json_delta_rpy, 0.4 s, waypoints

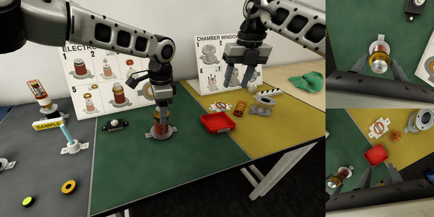R 567 -199 183, 0 0 -100, 0 -100 0, 46. L 499 43 94, 0 0 -100, 96 28 0, 64. Base. Head 5 37. Camera 127 7 394, 80 6 -60, 8 -100 0

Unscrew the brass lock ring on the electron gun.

{"right": {"position": {"x": 0.0, "y": -0.3, "z": -0.2}, "rotation": {"roll": 0.0, "pitch": 0.0, "yaw": 0.1}}, "left": {"position": {"x": -0.1, "y": -0.5, "z": -0.1}, "rotation": {"roll": 0.4, "pitch": 0.2, "yaw": -41.3}}, "base": {"forward": -0.5, "left": 0.0, "turn_left": 0.0}, "head": {"pan": -0.1, "tilt": -0.1}}
